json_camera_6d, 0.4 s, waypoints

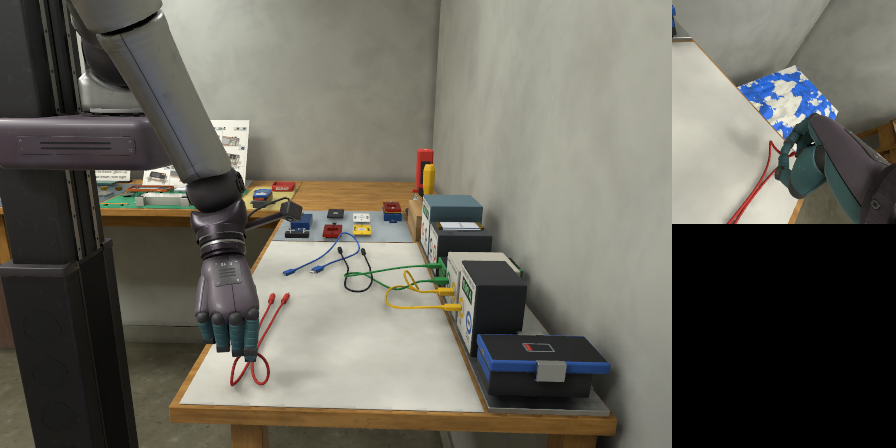R -117 177 626, 5 95 31, 26 28 -92, 0, tips 18 39 107, 19 51 108, 7 45 63, -10 43 56, -22 42 51. Base. Camera 377, 0 -96 -27
{"arm": {"position": [-0.117, 0.177, 0.626], "rotation": [0.965, -0.121, 0.231, 0.257, 0.285, -0.923], "gripper": 0.000, "thumb": [0.018, 0.039, 0.107], "index": [0.019, 0.051, 0.108], "middle": [0.007, 0.045, 0.063], "ring": [-0.010, 0.043, 0.056], "little": [-0.022, 0.042, 0.051]}, "base": [0.000, 0.000, 0.000]}

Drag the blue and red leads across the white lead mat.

{"arm": {"position": [-0.096, 0.221, 0.615], "rotation": [0.953, -0.127, 0.275, 0.299, 0.263, -0.917], "gripper": 0.000, "thumb": [0.019, 0.045, 0.102], "index": [0.020, 0.048, 0.103], "middle": [0.007, 0.045, 0.066], "ring": [-0.010, 0.041, 0.059], "little": [-0.021, 0.041, 0.053]}, "base": [0.000, 0.000, 0.000]}
